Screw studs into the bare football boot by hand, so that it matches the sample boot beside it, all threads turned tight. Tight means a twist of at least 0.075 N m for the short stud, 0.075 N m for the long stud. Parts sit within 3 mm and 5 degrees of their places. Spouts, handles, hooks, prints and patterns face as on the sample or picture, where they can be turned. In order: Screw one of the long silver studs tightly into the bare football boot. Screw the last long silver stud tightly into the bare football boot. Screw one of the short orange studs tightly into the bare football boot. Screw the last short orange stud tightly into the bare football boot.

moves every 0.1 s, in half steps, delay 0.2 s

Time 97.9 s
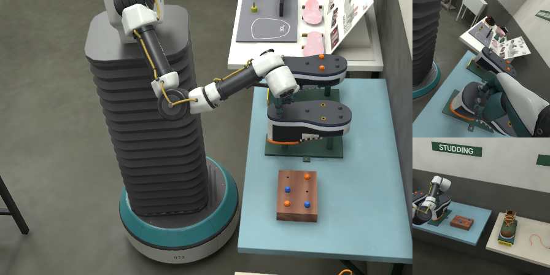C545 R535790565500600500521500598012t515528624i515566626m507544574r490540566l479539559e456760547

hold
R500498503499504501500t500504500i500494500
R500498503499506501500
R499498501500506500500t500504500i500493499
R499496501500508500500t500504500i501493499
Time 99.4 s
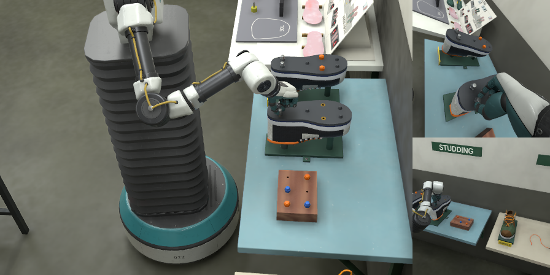C545 R535790565500600500584500555003t515534624i516559625m507544569r490541562l479539556e439759541

R499500501499600501500t501508498i501489497m500500498r500500498l500500499
R499500501499600501500t501510497i501488496m500500498l500500498
R499500501499600501500t501511497i502487496m500500498r499501498
R497502503500604503500t501513496i502486495m500500498
R497502503498606504500t501515496m500500498r500501498l500501499
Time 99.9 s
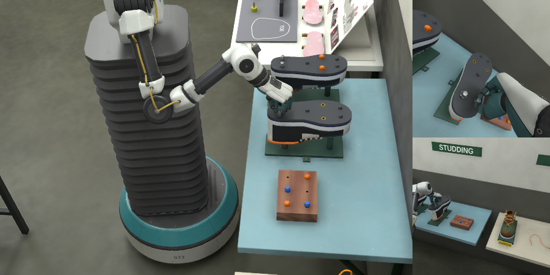C545 R535790565501600501595500469002t515534624i516557626m507544568r490541560l479540554e441779571

R498502504498608504500t502516495i503484494m500501498l500501498
R498500504500604503500
R498500504499588501500t503517494i503484493m500500498r500501498
R498500504499566501500
R498500504500536503500
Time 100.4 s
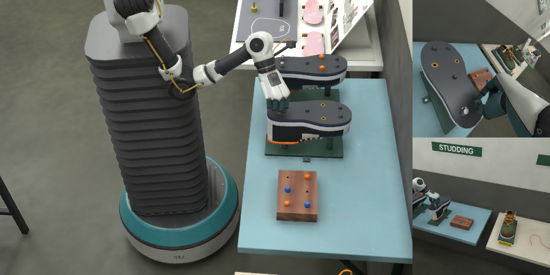C545 R535790564501600501530501404002t514534624i517557626m507545565r490542558l478541552e458781600

hold
hold
R498500504500496500500t504515495i502486495l500500499
R498500504500490500500t502507498i501494498l500500499
R498500504501478501500t500499500i500501500l500500501
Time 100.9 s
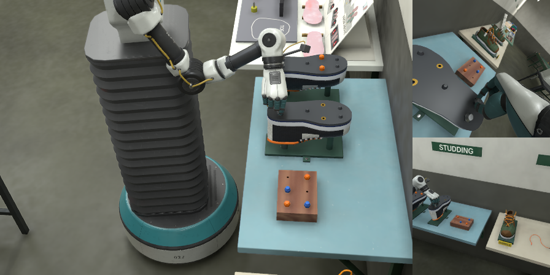C545 R534790564501600500499500400002t514534624i517556625m507544563r490543556l478541551e465778602

R500500503500462503500t500497500i500502500l500500501
R500500503500434503500t499496500i499504500
R500500503500408500500t500494500i499507500m500499503r500499502l500500501
R500498503501394499500t500496500i498508499m500500504r500498506l501497503
R500496503500392500500t500499500i499504500m500500504r500499505l501499503
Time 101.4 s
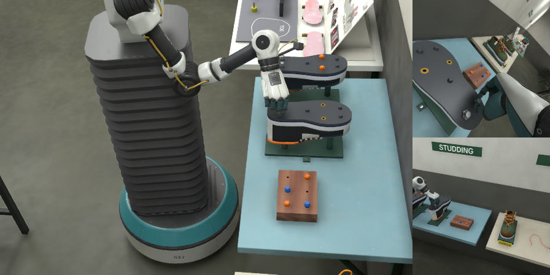C545 R535790565500600500528500404007t514530624i516560625m507544563r490543556l478541552e459781600

R500496503500396500500m499500507l501498504
R498496504501398499500t501501500r500500502
R500496506501400499500m500500505r500500502l501499503
R500496506501402499500r500500502
R500496506503400500500r500500502
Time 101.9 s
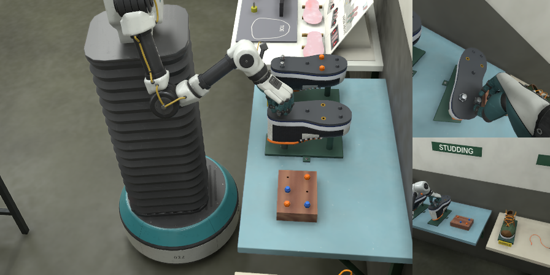C545 R535790564499600500594501466012t515528624i515567626m506543572r490541562l479539556e442780573

R500496503501398501500l500500501
R501496501503400500500r500499501
R503496503503400500500r500499501l500501501
R503494503501400499500r500499501
R503494503501398499500
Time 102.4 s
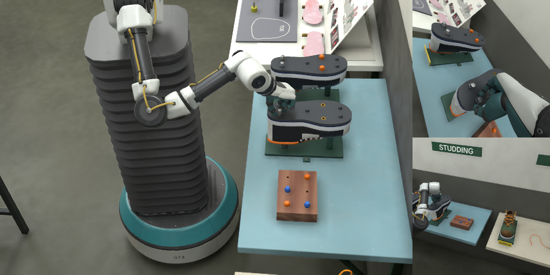C545 R534790565499600499584501554012t515528624i515566626m507544574r490541565l479538559e439760542

R501496504503410500500
R501496504503446500500
R500496503500482500500
hold
R496496501
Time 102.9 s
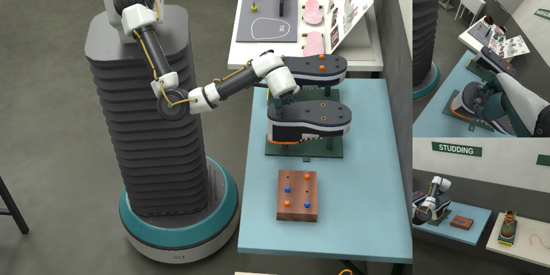C545 R535790565500600501522500597012t515528624i515566626m507544574r490540566l479539559e456760547

Rt500504500i500495500
R499496501500502500500
R499496501500506500500t500504500i501494500
R499498501499506501500t500503500i501494500
R499498501499508501500t500503500i501494500
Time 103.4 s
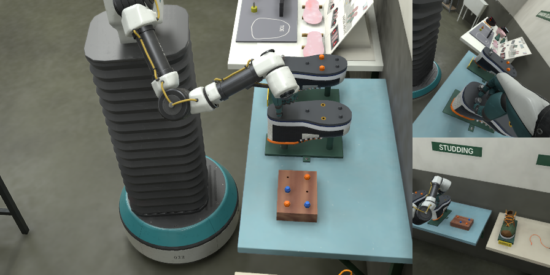C545 R535790565500600500522500598007t515531624i515563626m507544574r490540566l479539559e456760547

R500496503500514500500t500503500i500499499
R499498501500524500500t500503499i501494498
R499498501499540499500t501510497i502488496m500500498r500500498l500500498
R499498501499558499500t502516494i503482493m500500497r500500497
R497498500500578500500i503482493m500500497l501500497
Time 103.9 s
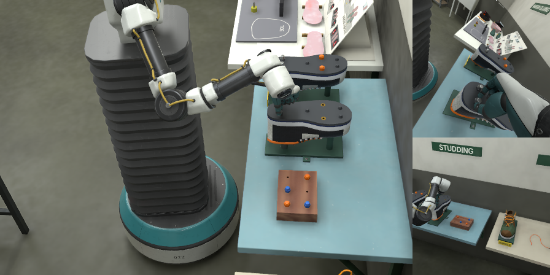C545 R535790565499600500534500594004t515533624i516559626m507544574r490540566l479539559e453759545

R497498500500590500500m500500497r500500497
R499498501500596500500m500500497r500500497l501501498
R499498501499598499500m500500497r500500497l500500498
R499498501499598499500t504514495m500500497r500500497l500500498
R499498501500600500500
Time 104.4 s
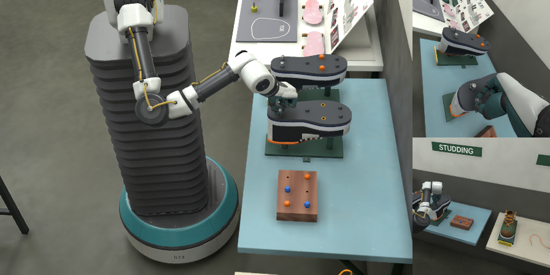C545 R535790565499600500587501550001t514535623i518558626m507544569r490540561l479540556e438760542

R499498501499600501500m500500497r500501498l500501498
R499498501499598501500
R499498501499600501500
R497500503498604504500t504515495m500501498r499501498l500501499
R497500503498608504500
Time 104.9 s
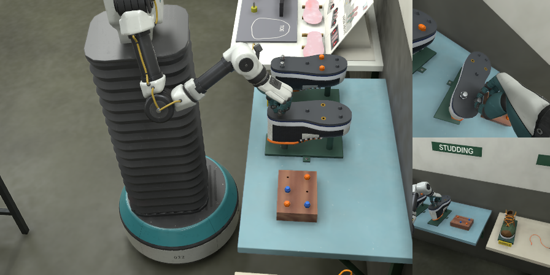C545 R535790565501600501593500464001t515534624i518557625m507544565r491541558l479540553e442780573

R498498504498608504500
R498498504499600501500i501484494r500502499l500501499
R498498504499584501500
R498498504499556501500
R498498504500526503500
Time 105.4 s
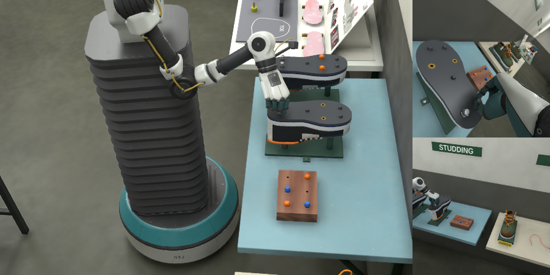C545 R535790564501600501525501403002t515534624i517557625m507545563r490542556l478542551e459781600

hold
R497498503500500500500
hold
hold
R500498503500496500500t502508497i501492497
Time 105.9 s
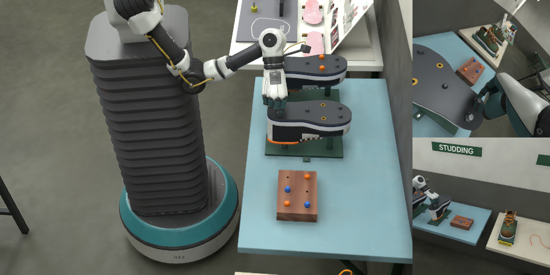C545 R534790565500600500499500400002t516534624i517557626m507545563r490543556l478542551e465778602

R500498503500490500500t499500500i500499500
R500498503500478500500t500498500i500502500
R499498501500464500500t500496500i500504500
R499498501500436500500t500494500i499507499m500500502r500499502l500499501
R499498501500408500500i499508499m500497504r500496503l501498505
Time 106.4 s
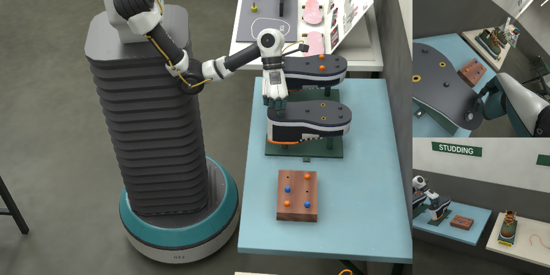C545 R535790565500600500507500400005t516532624i516559626m507545563r490543556l478542551e463779602

R499496501500394500500t499499501i499504500m500500505r500499505l500499503
R499496501501392499500m500500503r500499504l501498505
R499496501501396499500m500500506r500501505l500500503
R500496503501400499500
R501496504501402499500m499500505r500500502l500500502
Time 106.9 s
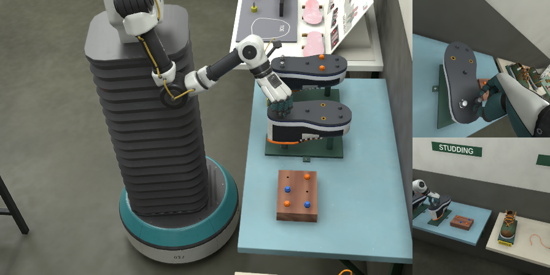C545 R535790565499600500576501435013t515528625i515567625m507544568r490541561l478540555e448783588

R501496504501402499500r500500502
R500496503500400500500
R500496503501400501500r500499502
R501496504503402500500l501499501
R503494503503402500500
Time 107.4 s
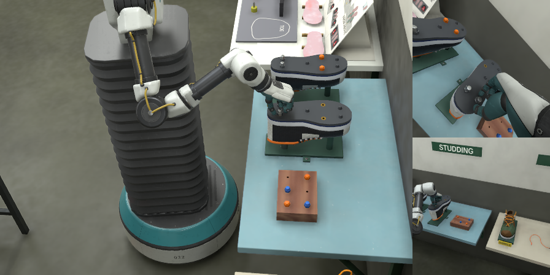C545 R534790565499600499598501521012t515528625i515567626m506543574r490541565l478540559e437767550

R503494500503402500500
R503494500503398500500
R500496503501408499500
R501496504500446500500
R500496503
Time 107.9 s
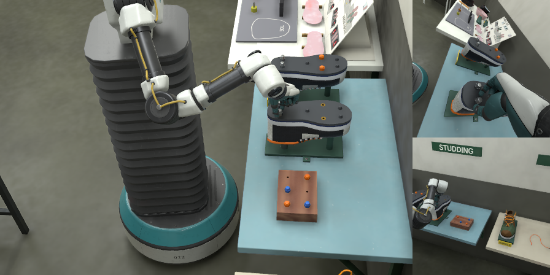C545 R535790565499600500544501590012t515528625i515567626m506543574r490540566l479539560e450759544

hold
hold
hold
R499498501500502500500t500505500i500496500
R499498501500504500500t500506500i500495500
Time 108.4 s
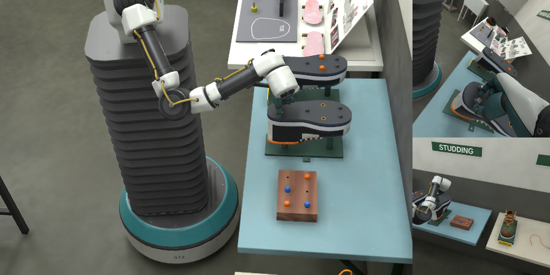C545 R535790565500600500522500598012t515528625i515567626m506543574r490540566l479539560e457760548

R499498501500506500500t500506500i500494500
R500496503500508500500t500506500i500494500
R500496503500512500500t500501500i501494500
R500496503499518499500t501506498i501495498r500500499
R499498501499534499500t501510496i501493497m500500498r500501498l500501498
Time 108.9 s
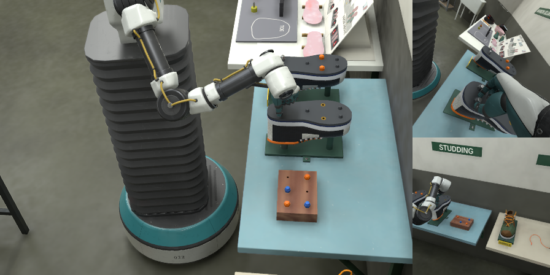C545 R535790565499600500526500597004t515533625i515561626m506543574r490540566l479539560e455760547

R499498501500552500500m500500497r500500497l500500498
R499498501500572500500t501511497i501492498r500500497l500500498
R499498501500588500500t501510498m500500497r500500497l500500498
R499498501500596500500
R500500503500598500500
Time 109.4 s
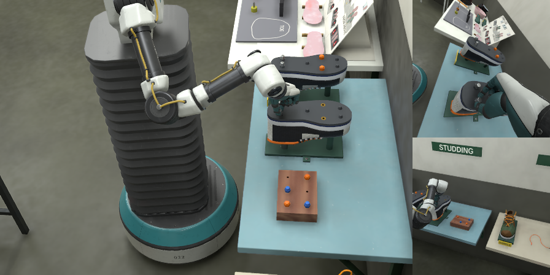C545 R535790565499600500561501580002t515535624i516559625m506544572r490540564l479539558e445758541

R500500503499598499500i501490497m500500499r500501499l500501499
R501500501499598499500
R501500501500600500500
R500500500499600501500t501511497m500500498r499500499l500500499
R500500500498600504500
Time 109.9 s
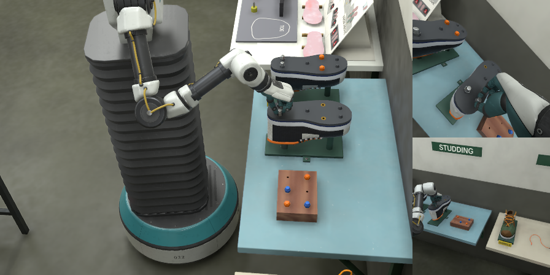C545 R535790565500600500600500504002t515535625i516559626m506544569r490541561l478540555e437771555

R499500501498604504500t501513496i502490497r500501499
R500500503499606501500t501514495i502489496m500500499r500501499l501500499
R500500503499608501500t501516495i502488496m500500498r500501498
R500500503500602503500
R500500503500588503500t502518494i502486495m500500498l500501499
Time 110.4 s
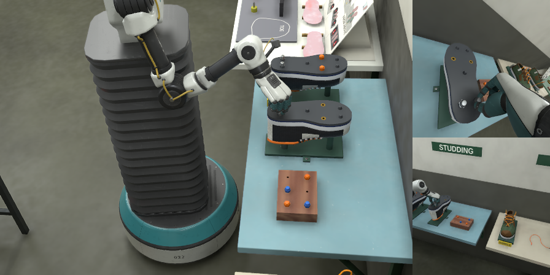C545 R534790565501600501563500422002t515534625i516558626m506544567r490542560l478540554e451783593

R499500501500566503500t502519493i502485494r500501498l500501498
R499500501499536501500t503520493i502484494m500500498
hold
hold
R499500501501494501500t503518494i502486495m500501499r500500499l500500499
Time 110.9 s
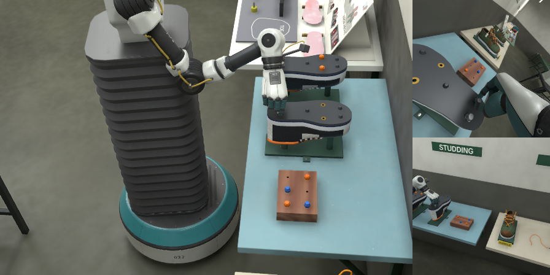C545 R535790565501600500500500400002t514534625i516557625m506544565r490543557l478541552e464778602

R499500501501488501500t501508498i501494498
R499500501501478501500t500499500i500501500m500500501r500500501l500500501
R500500503500464503500t500498500i500503500m500499501r500500501l500500501
R500500503501434501500t499496500i499504500
R499500501500406500500t500493499i499508500m500500502r500500502l501499502
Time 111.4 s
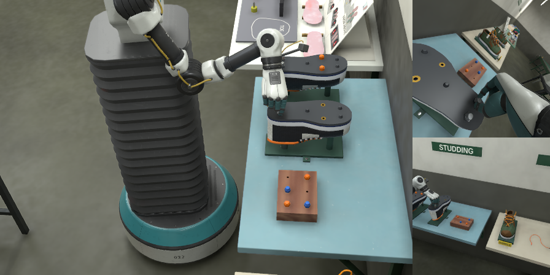C545 R534790565501600500506500400004t515533625i516558625m506545564r490543557l478541551e463779602

R499498501500392500500t500495499m500500502r500500503l501498503
R500496503500392500500t501498499i500503500m500499507r500500504l500499502
R500494503501394499500r500498505l501498503
R498496504501398499500t500501500m500500505l501498503
R500496506501402499500m500500502r500498503
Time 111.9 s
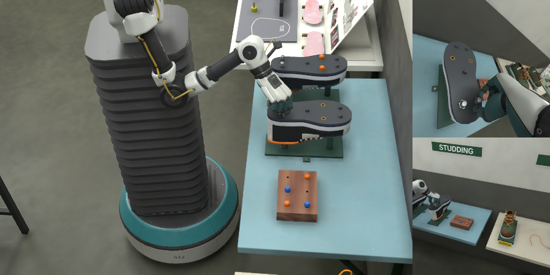C545 R535790564499600500576501435014t515527624i515567625m506544568r490542560l478540555e448783588

R500496506501402499500m500500502r500500502l500500502
R500496506503400500500m500500502
R500496506501398501500
R501496504501398501500l500501501
R503496503503400500500
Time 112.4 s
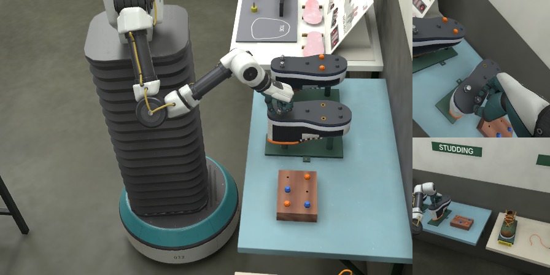C545 R534790565499600499598501520012t515527624i515566625m506543573r490540565l479538558e436767550

R503496503503402500500
R503494503501398499500
R501494504501408499500
R498494504503446500500
R498496504
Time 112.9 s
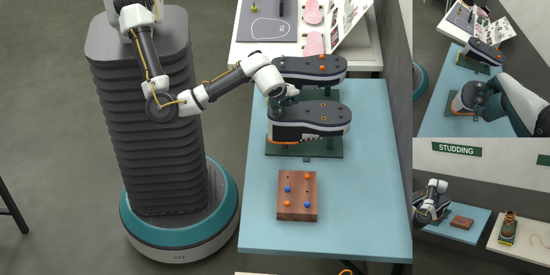C545 R535790565500600499544501590012t515527624i515566625m506543574r490541566l479539559e450759544

hold
hold
hold
R499498501499502499500t500503500i500497500
R499498501499504499500t500505500i500495500
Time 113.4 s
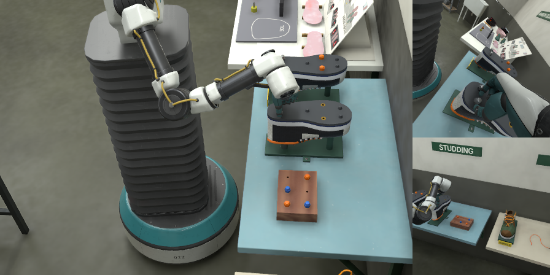C545 R535790565500600500521500598012t515527624i515566625m506543574r490541566l479539559e456760547

R499496501500506500500i500495500
R500496503500508500500t500504500i500495500
R500496503500512500500t500504500i501495500
R499498501500520500500t500500499i500498500
R499498501500534500500t501506498i501493498m500500499
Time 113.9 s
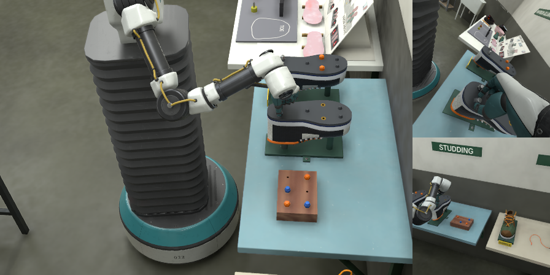C545 R535790565500600500525500597005t515532624i515561626m506543574r490541566l479539559e455760547

R499498501500552500500t501507498i501493497m500500497r500500498l500500498
R500498500499572501500t501507498i501492497r500500497
R500498500499588501500t501508498m500500497l501500497
R499498501499596499500t501509498i501491497m500500497r500500497
R499498501499598499500t501509498i502489497m500500497l500501498
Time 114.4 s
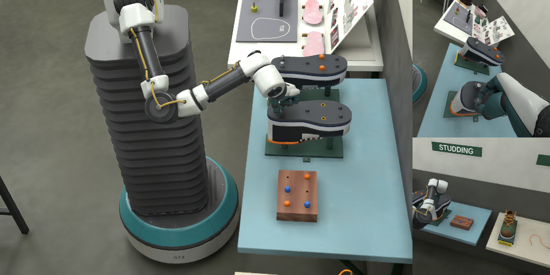C545 R535790565499600500560501580002t515534624i516559625m506544572r490541564l479539558e445758542

R499498501500598500500t501510497i502488496m500500497r500500497l500501498
R499498501500600500500t502511497i502487496m500500497
R500498503499598499500t502512496i502486495m500500497r499501498l500501498
R500498503499598501500t502513495i502485494r499501498
R499500501499600501500t502515495i503484494m500501498l500501498
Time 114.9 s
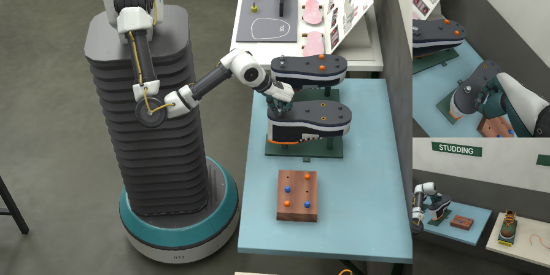C545 R535790565500600501600500504002t515535624i516559625m507544567r490541560l479540554e437771555

R499500501499604501500t502516495i503483494m500501498r500501498
R500498503500606503500
R500500503500608503500
R500500503498602504500t502517494m500500499r500501499l500501499
R498498504498588504500
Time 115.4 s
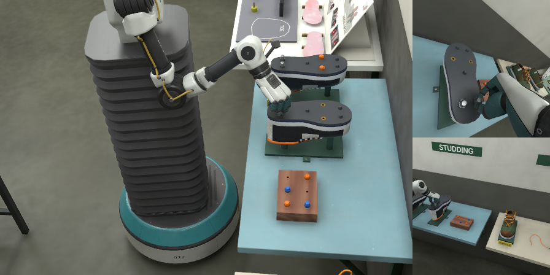C545 R535790564501600501563500422002t515534624i516557625m507545564r490542557l478541552e451783593

R498498504500566503500
R500498503500534500500i502485494
R500498503500510500500t503512496i502489496
Rt503514495i502487495
Rt504516495i503486495
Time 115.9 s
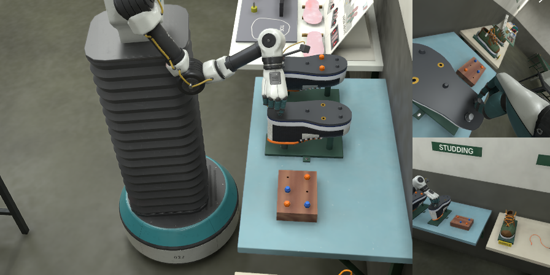C545 R535790565500600500500500400002t514534624i516557625m507545563r490543556l478542551e464778602

Rt502510497i501491497
R500498503500496500500t500502499i500498499
R500498503500488500500t499498500i499501500
R499498501500476500500t500496500i500503500
R499498501500458500500t500494500i499507500m500500501r500500501l500500501
